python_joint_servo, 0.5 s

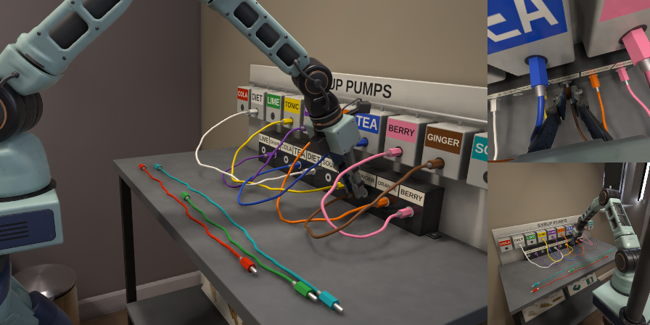R joints 26 42 12 88 4 22 -23, 698 -166 922, 50 1 -87, 2 -100 0, 13. Torso joints 336. Base. Camera 50 -827 1221, 47 84 -27, 88 -48 2
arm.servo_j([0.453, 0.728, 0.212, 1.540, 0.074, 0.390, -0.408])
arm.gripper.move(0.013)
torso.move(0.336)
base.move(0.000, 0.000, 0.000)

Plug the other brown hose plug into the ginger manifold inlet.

arm.servo_j([0.411, 0.783, 0.185, 1.432, 0.064, 0.442, -0.379])
arm.gripper.move(0.000)
